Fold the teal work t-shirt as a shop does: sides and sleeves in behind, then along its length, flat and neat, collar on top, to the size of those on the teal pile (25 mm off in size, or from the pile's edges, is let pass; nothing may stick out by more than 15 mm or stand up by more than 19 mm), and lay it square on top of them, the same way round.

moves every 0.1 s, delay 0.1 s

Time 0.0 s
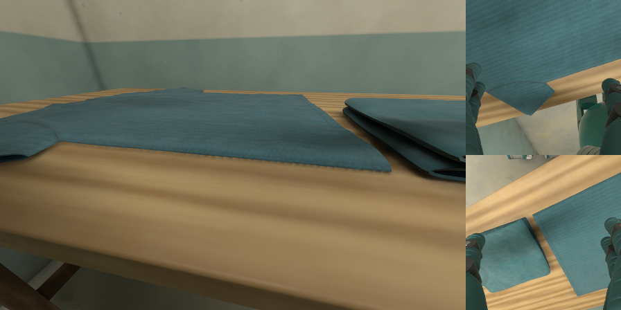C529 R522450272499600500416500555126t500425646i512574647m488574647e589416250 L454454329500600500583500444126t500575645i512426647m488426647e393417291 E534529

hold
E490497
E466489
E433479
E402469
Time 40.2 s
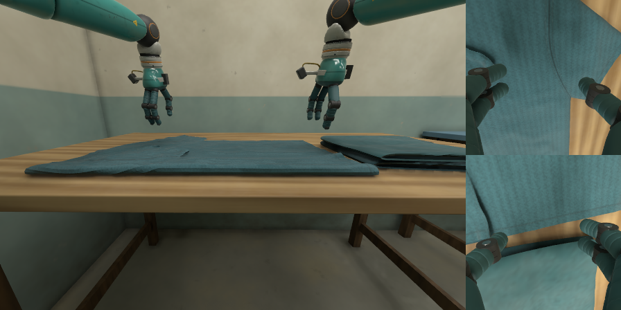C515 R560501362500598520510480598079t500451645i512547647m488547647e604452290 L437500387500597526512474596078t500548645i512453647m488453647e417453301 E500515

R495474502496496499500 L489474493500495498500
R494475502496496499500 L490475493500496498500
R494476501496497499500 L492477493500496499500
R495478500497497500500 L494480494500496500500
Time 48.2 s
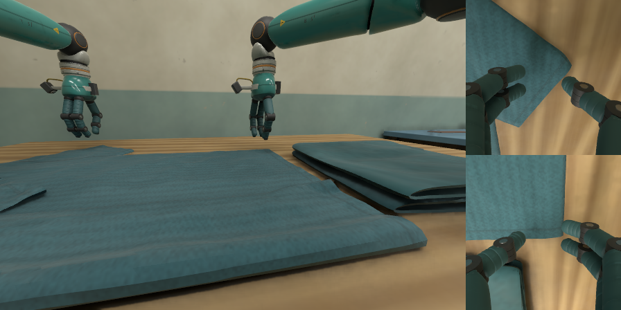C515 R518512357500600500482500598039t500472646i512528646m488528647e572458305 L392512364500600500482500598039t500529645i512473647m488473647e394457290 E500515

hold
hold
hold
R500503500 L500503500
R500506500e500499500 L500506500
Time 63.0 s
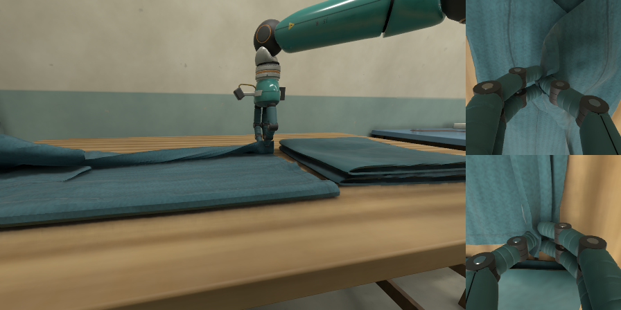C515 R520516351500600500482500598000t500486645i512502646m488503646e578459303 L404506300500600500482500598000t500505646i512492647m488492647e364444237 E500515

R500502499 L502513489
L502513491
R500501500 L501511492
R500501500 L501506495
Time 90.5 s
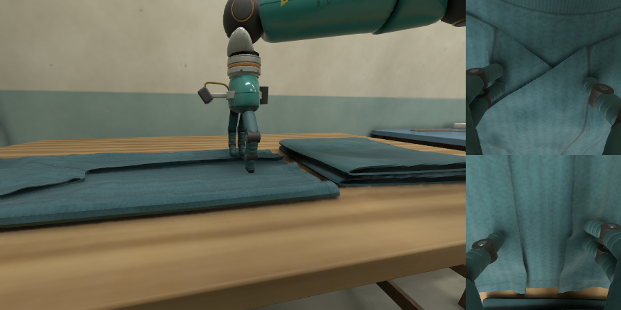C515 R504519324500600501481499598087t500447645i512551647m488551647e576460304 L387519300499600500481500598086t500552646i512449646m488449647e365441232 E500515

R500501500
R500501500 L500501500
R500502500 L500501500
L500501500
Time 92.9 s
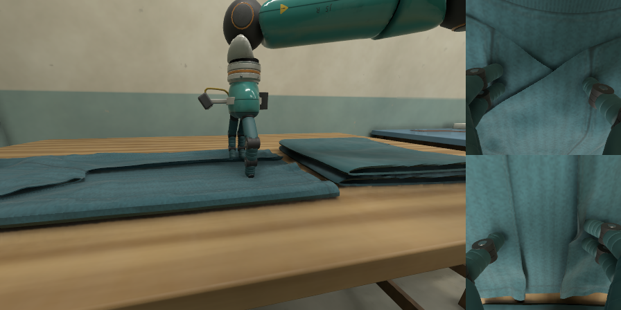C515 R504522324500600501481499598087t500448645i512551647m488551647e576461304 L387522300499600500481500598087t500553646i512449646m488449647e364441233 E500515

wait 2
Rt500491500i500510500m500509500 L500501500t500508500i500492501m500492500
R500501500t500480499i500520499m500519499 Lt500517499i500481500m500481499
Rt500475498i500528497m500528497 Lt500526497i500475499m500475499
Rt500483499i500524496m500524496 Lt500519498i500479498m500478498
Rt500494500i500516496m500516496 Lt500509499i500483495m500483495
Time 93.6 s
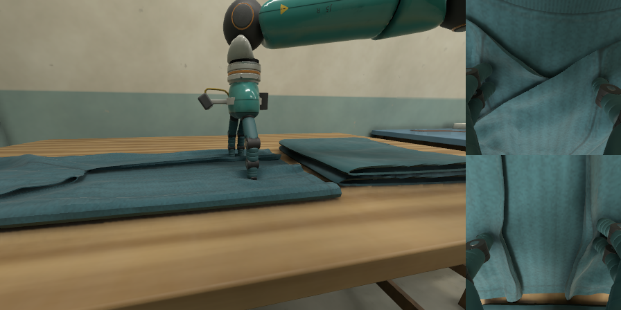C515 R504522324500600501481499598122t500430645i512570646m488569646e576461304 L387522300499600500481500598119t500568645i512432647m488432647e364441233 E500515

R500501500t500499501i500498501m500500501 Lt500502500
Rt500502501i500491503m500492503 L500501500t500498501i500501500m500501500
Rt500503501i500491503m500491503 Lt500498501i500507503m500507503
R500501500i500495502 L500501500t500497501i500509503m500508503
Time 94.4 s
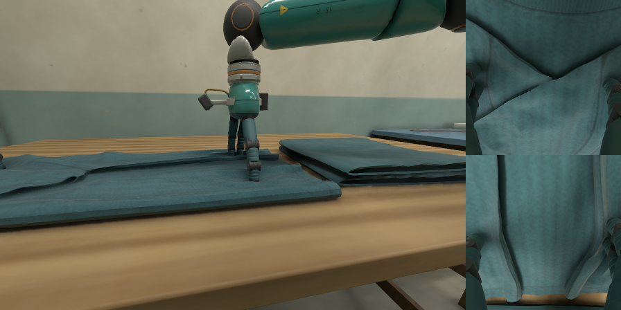C515 R504522324500600501481499598126t500425645i512574646m488575646e576461304 L387522300499600500481500598126t500576645i512424646m488424646e364441233 E500515

Li500504501
hold
Rm500498501 Lt500498501
Lm500503501
L500501501
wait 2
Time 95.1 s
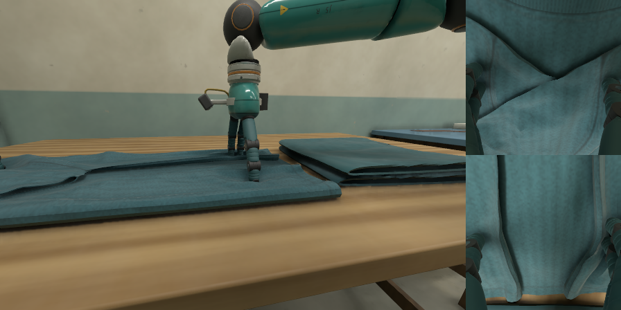C515 R504522324500600501481499598126t500425645i512574647m488574647e576461304 L387522300499600500481500598126t500575646i512427647m488426647e364441233 E500515

hold
L500501500i500501501
Rm500499500 Lt500499500
Li500500501m500502500
hold
Lt500499500m500501500
hold
Li500500499
R500498501 L500497500
R500493501499501500500 L500491500500500499500
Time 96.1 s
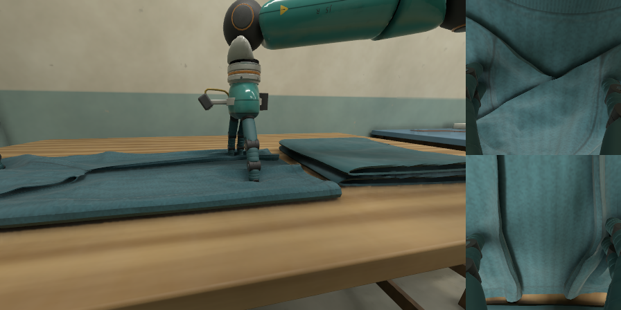C515 R504522324500600501481499598126t500425645i512574647m488574647e576461304 L387522300499600500481500598126t500575645i512427647m488427647e364441233 E500515

R499489500t500502501 L500485501m500499500
R499485500t500499500i500501500m500501500 L500480501t500501500i500499500
R499483501 L501477500
R498481502 L502474500
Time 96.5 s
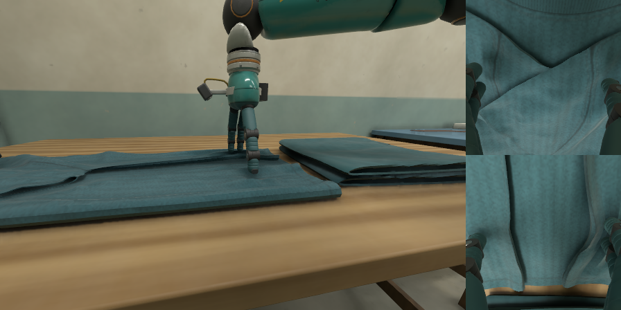C515 R503517324500600500482500598126t500426646i512573647m488574647e576459304 L387514300500600500481500598126t500575646i512426647m488426647e365440231 E500515

R498480502 L503472501
R497479502 L503470501
R496478502 L504469501
R495478502 L505468501
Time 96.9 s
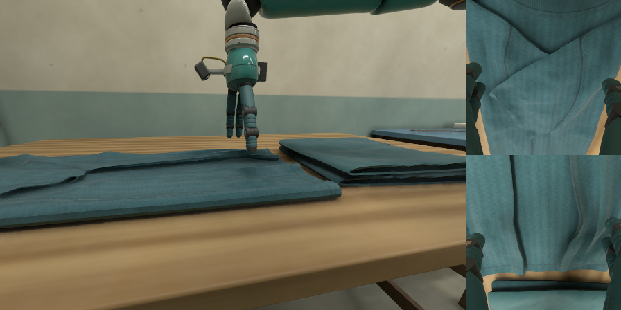C515 R503509325500600500482500598126t500425646i512574647m488574647e574455304 L389504300500600500481500598126t500575646i512426647m488426647e365438229 E500515

R495479503 L506468502
R495481504 L506469502
R494482504 L506471501
R494483503 L506473501
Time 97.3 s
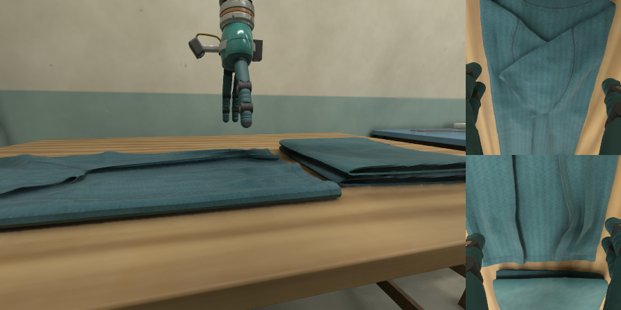C515 R500499326500600500482500598126t500425646i512574647m488574647e571450303 L391488301500600500481500598126t500575646i512426647m488426647e365438231 E500515

R495485502 L505477502
R496488502 L504480502
R497492502 L503487501
R499496501 L502495500
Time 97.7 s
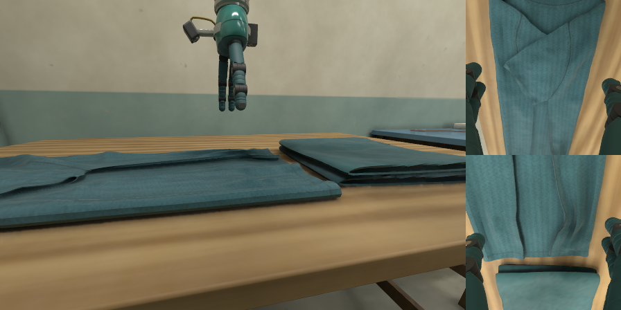C515 R498493327500600500481500598126t500425646i512574647m488574647e568447303 L393478301500600500481500598126t500575646i512426647m488426647e365441235 E500515

hold
L500500500
Rt500501500i500499500m500499500 Lt500499500i500501500m500501500
R501501501t500509500i500491500m500490500 L501501499t500491500i500509500m500509500
R504501502500500499500t500512500i500488500m500488500 L502502498t500488500i500512500m500512500
R507501503t500510499i500490499m500489499 L504504497t500489500i500511500m500511500
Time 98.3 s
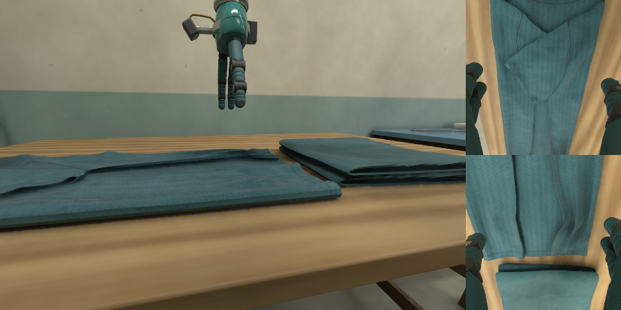C515 R498492327500600500481500598126t500428646i512571647m488571647e568447303 L394478301500600500481500598126t500573646i512429647m488429647e365441236 E500515

R508501504t500508499i500490499m500489499 L505505496t500492499i500510499m500511499
R508501505t500506500i500489500m500489500 L506505496t500493500i500511500m500511500
R509502505t500506500i500488500m500487500 L506505495t500494500i500511500m500511500
R510502505t500506500i500488500m500487500 L506507495t500494500i500512500m500512500
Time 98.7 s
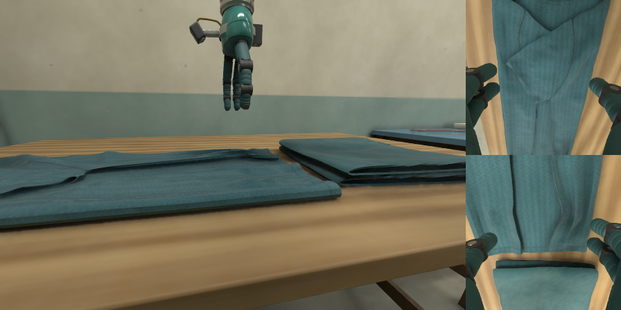C515 R501493329500600500481500598102t500439646i512558647m488557646e570447303 L395479300500600500481500598101t500561646i512442647m488443647e365440234 E500515

R510502505t500507500i500488500m500488500 L506508495t500493500i500511500m500512500
R511503506t500508500i500488500m500488500 L507508495t500492500i500511500m500512500
R511504506t500508500i500488500m500488500 L507509495t500492500i500512500m500512500
R511505506t500509500i500488500m500488500 L507510494t500491500i500512500m500512500
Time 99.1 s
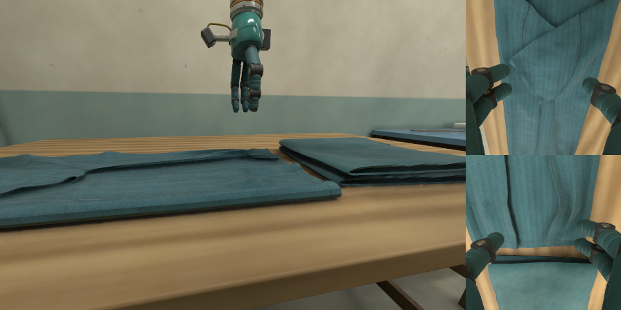C515 R506494331500600500481500598077t500448646i512542647m488541646e573448303 L399483297500600500481500598077t500552646i512457647m488458647e365439232 E500515

R511505506t500509500i500488500m500488500 L507510494t500491500i500512500m500512500
R511505505t500509500i500488500m500489500 L507510495t500491500i500505500m500505500e500501498
R510506505t500511500i500495500m500495500e508501498 L507511495t500489500i500506500m500505500
R510507506t500512500i500495500m500495500e507499498 L507512495t500488500
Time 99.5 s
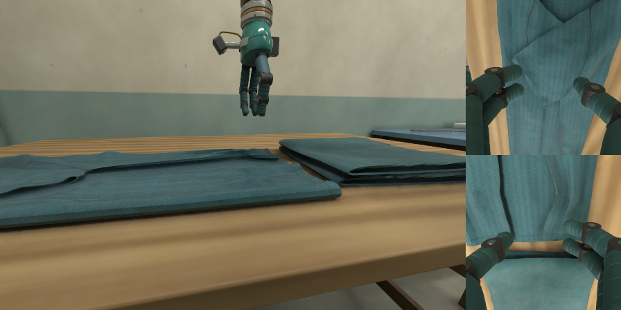C515 R511496334500600500481500598052t500459646i512528647m488527647e577449302 L402487295500600500481500598053t500541646i512470647m488471647e365438230 E500515

R509506505t500512500i500497500e507500498 L506513495t500499500i500502500m500502500
R509508504t500501499i500498500m500498500e507505499 L506514496t500496499i500505499m500505499
R508509504t500504498i500494499m500495499 L505514496t500495500i500501500m500501500
R507508505t500506500i500499500m500499500 L505513496t500494499i500503499m500503499
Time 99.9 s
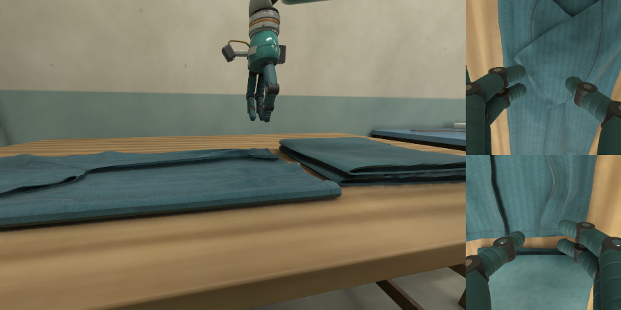C515 R515499336500600500481500598035t500471646i512524647m488523646e580450301 L404493293500600500481500598043t500534646i512473647m488474647e366438229 E500515

R507508504t500506499i500497499m500498499 L505514496t500490498i500506499m500506499
R506510503t500509498i500495498m500495498 L504514497t500499500i500499500m500498500
R505510502t500501500i500501500m500502500 L503514498m500497501
R505510502t500500501m500503501 L503514498t500503501
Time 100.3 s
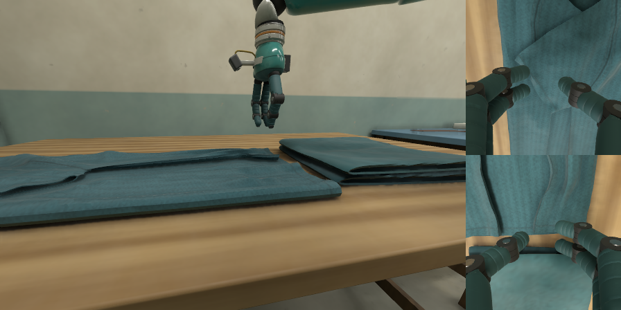C515 R517502338500600500482500598028t500475645i512521646m488520646e582452301 L406498291500600500481500598030t500525645i512477646m488478646e366437229 E500515

R504509502 L503514498
R503509502 L502513498
R503510501 L502513499
R502509501 L501512499
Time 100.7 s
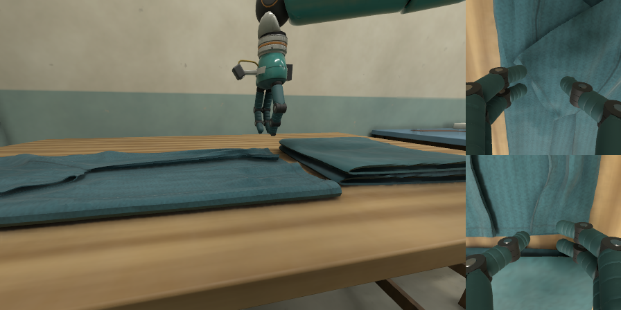C515 R519506339500600500482500598028t500477645i512522646m488522646e583454301 L407504291500600500481500598036t500527645i512474646m488474647e366438230 E500515

R501508501 L501511499
R501508500 L501510499
R501508500 L501509500
R501506501 L500508500
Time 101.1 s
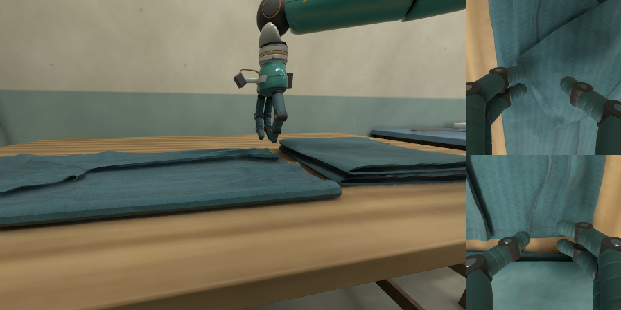C515 R520511339500600500481500598029t500477645i512522646m488522646e584456301 L408510290500600500481500598036t500528645i512474646m488474647e365438230 E500515

R500505500 L500507500
R500504500 L500505500
hold
R500500500
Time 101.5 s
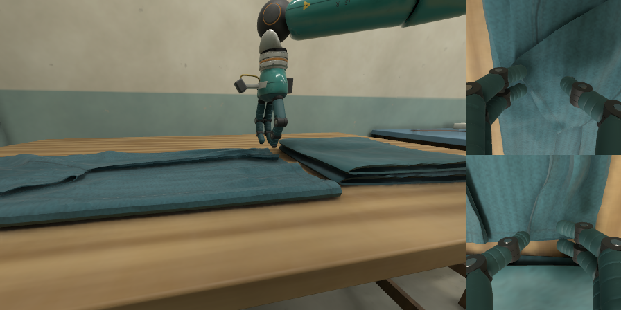C515 R520513339500600500482500598029t500477645i512522646m488522646e584458301 L408513290500600500481500598036t500528645i512474646m488474647e365439231 E500515

hold
L500500500
R500502500 L500502500
R500504501 L500504500500501500500
R500507501 L500507500
R500509502 L500508501
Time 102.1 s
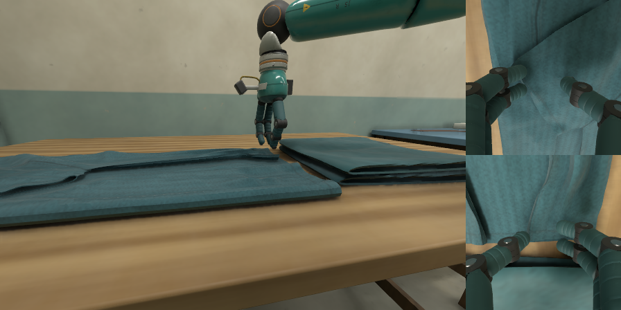C515 R520514340500600500482500598029t500477645i512522646m488522646e584458301 L408514290500600500482500598036t500528645i512474646m488474647e365439231 E500515

R500511502 L501509501
R500510502 L501509501
R500509502 L500509500
R500508501 L500507500
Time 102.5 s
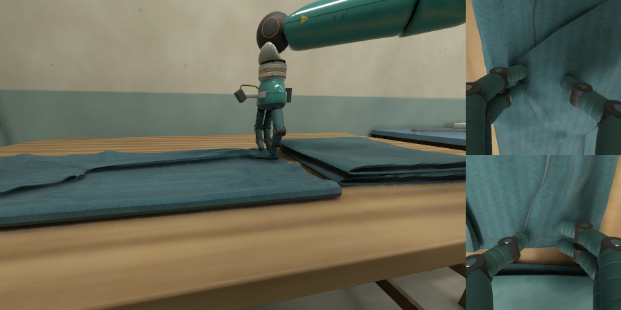C515 R520518340500600500482500598029t500477645i512522646m488522646e584460302 L408518291500600500482500598036t500528645i512474646m488474647e365440233 E500515

R500505501 L500504501
R500502500 L500502500
L500501500
hold
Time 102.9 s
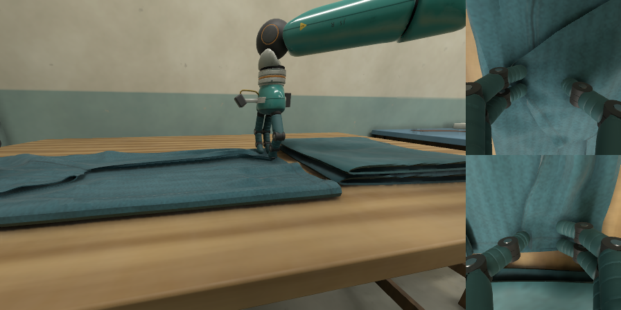C515 R520520341500600500482500598028t500477645i512522646m488522646e584461302 L408520291500600500482500598036t500528645i512474646m488474647e365441234 E500515

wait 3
R500501500 L500501500
R500502500 L500502500
L500502500
R499501500 L500502500
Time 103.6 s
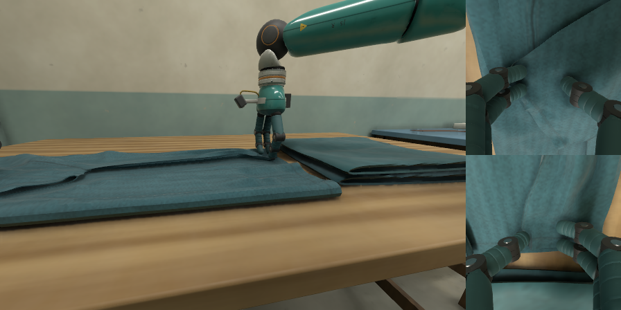C515 R520521341500600500482500598029t500477645i512522646m488522646e584462302 L408520291500600500482500598036t500528645i512474646m488474647e365441234 E500515

R499501500
R500502500 L500501500
L500501500
R500501500
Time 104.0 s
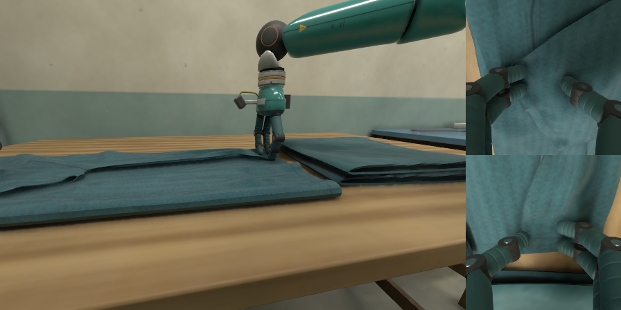C515 R520521341500600500482500598029t500477645i512522646m488522646e584462302 L408521291500600500482500598036t500528645i512474646m488474647e365441234 E500515

R500502500 L500502500i500499500
hold
Ri500501500
Ri500501501
Rm500501501
Ri500501501 Li500499501m500499500
Rt500501500i500499500m500499500 Lt500499500i500500501m500501500
Rt500505500i500495500m500495500 Lt500495500i500504500m500505500
Li500505500
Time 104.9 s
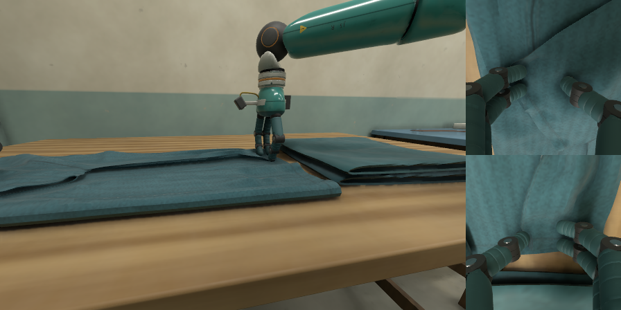C515 R520521341500600500482500598028t500477645i512522647m488522647e584462302 L408521291500600500482500598036t500527645i512474647m488474647e365442234 E500515

R500502500500500500500t500505500i500495500m500495500 Lt500495500i500505500m500505500
Rt500505500i500495500m500495500 L500502500t500495500i500505500m500505500
R500502500t500505500i500495500m500495500 Lt500495500i500505500m500505500
Rt500505500i500495500m500495500 Lt500495500i500505500m500505500
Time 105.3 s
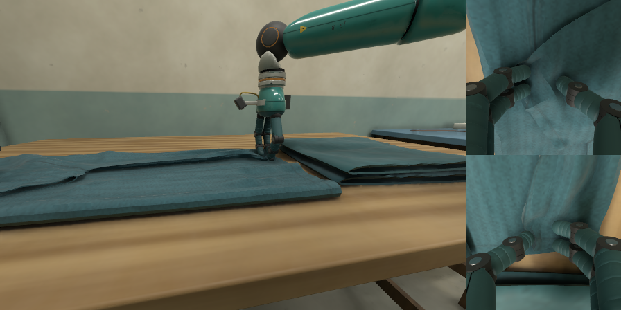C515 R520521341500600501482499598018t500482645i512517647m488517646e584462302 L408521291500600500482500598026t500522646i512479647m488479647e365442234 E500515

Rt500505500i500495500m500495500 Lt500495500i500505500m500505500
R500503500t500505500i500495500m500495500 Lt500495500i500505500m500506500
Rt500505500i500495500m500495500 Lt500494500i500505500m500506500
Rt500505500i500494500m500495500 Lt500494500i500505500m500506500
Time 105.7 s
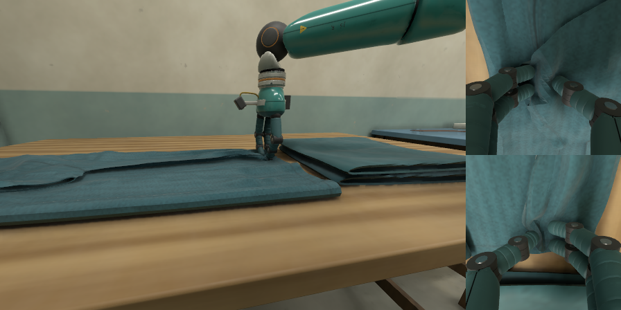C515 R520521341500600501482499598008t500487646i512513647m488513647e584462302 L408521291500600500482500598017t500518646i512483647m488483647e365442234 E500515

Rt500506500i500494500m500494500 Lt500494500i500505500m500506500
R500502500t500506499i500494499m500494499 Lt500493499i500506499m500506499
Rt500507499i500493499m500494499 L500501500t500493499i500506500m500507499
Rt500506499i500493499m500494499 Lt500498499i500506500m500507499
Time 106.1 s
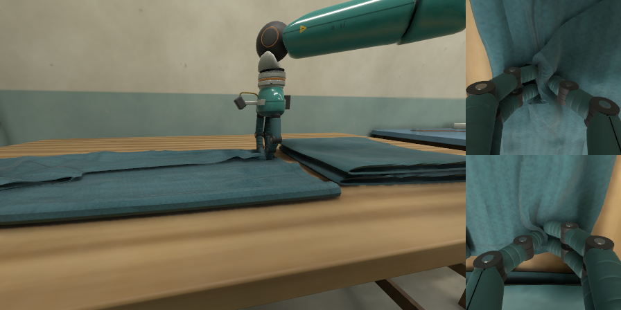C515 R520521341500600501482499598000t500492646i512508647m488508647e584462302 L408521291500600500482500598008t500513647i512487647m488488647e365442234 E500515

Rt500501499 Li500506499
Rt500501499i500498499m500493499 Li500508499m500506499
Rt500507497i500495498m500495498 Lm500506499
Rt500513495i500492496m500493496 L499502501i500507499m500506499
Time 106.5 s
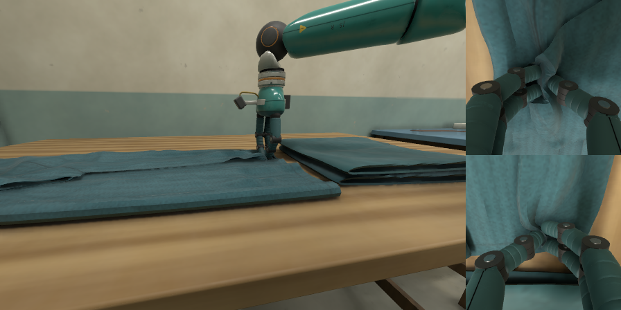C515 R520521341500600501482499598000t500492647i512506648m488506648e584462302 L409521291500600500482500598004t500513646i512491647m488493647e365441234 E500515

Rt500517492i500488494m500490494 Li500503499m500506499
Lt500493497i500506497m500504498
Rm500489495 Lt500488495i500509496m500507496
Lt500483493i500513494m500511494
hold
L500501500
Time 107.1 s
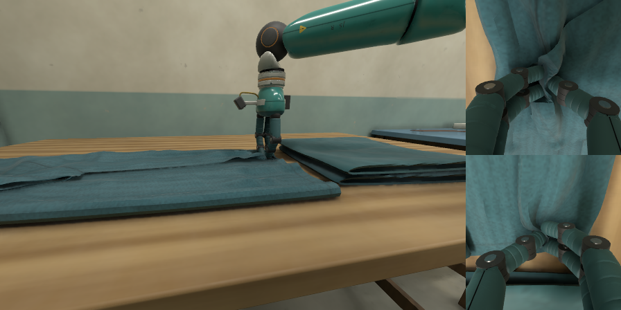C515 R520521341500600500482500598000t500494646i512506647m488506647e584462302 L408521291500600500482500598001t500512646i512494647m488495647e365441234 E500515

hold
R501503500 L500502500
hold
R500502500
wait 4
R501503500
hold
hold
R500499501 L500497501
R500495502499500500500 L499492502500499500500
R500492503 L499487503
